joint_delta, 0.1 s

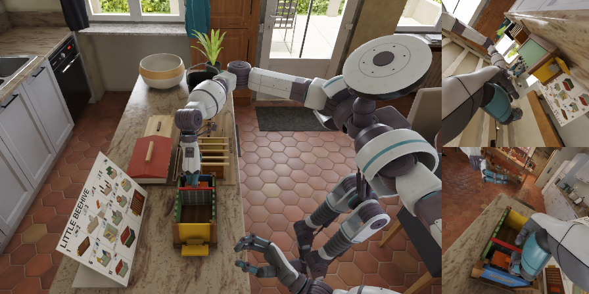R joints 107 39 -88 97 107 -59 -23, 689 -7 1124, -6 0 -100, 21 98 -2, 8, tips 24 38 133, 26 79 136, 9 54 92. L joints 69 94 -85 126 -122 -42 96, 576 344 1153, 96 -13 24, 15 99 -7, 26, tips 21 -35 153, 29 -81 154, 6 -81 155. Torso joints 519. Base. Camera 712 767 1986, -12 -74 -66, -99 14 2

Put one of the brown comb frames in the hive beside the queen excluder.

R494554509539504492479501t500499500i500500500m500500500 L500500500501501501499501t500501501i500501500m500500500 B500500500
